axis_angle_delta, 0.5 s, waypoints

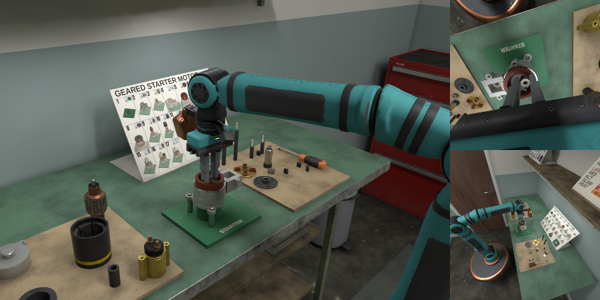R 557 31 151, -1 0 -100, 20 98 0, 19. Base. Camera 8 739 654, 52 -73 -44, -80 -59 4

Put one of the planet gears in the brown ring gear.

position: 0.0 -0.3 -0.3; gripper: 0.9
base: 0.0 0.0 0.0
